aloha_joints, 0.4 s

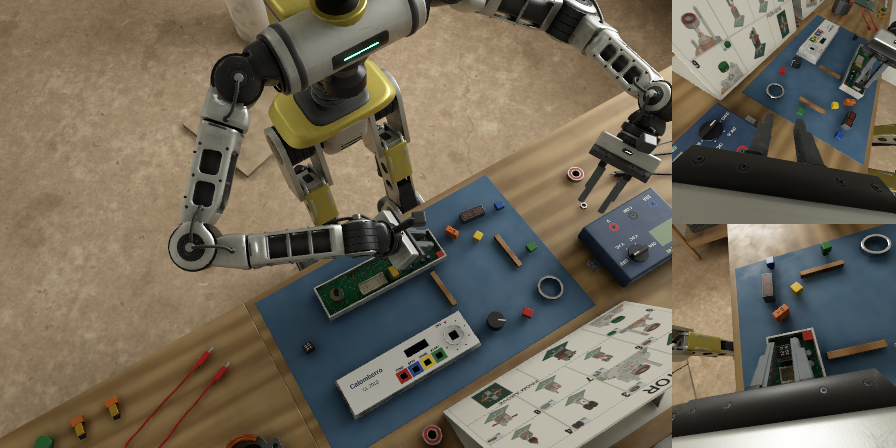R joints 54 46 -75 114 -98 50 -29, 376 -30 893, 4 67 -74, 100 -5 1, 20. L joints 41 54 -31 86 -76 74 -58, 515 257 980, 26 -72 -64, -94 -34 0, 29. Torso joints 435. Base. Camera 767 -363 1958, -43 17 -89, 51 86 -9
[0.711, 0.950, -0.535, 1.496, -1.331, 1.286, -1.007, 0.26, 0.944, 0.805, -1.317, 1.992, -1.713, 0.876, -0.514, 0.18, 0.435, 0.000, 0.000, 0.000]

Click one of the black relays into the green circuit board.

[0.711, 0.950, -0.536, 1.495, -1.331, 1.286, -1.008, 0.26, 0.945, 0.804, -1.320, 1.990, -1.717, 0.884, -0.508, 0.32, 0.435, 0.000, 0.000, 0.000]
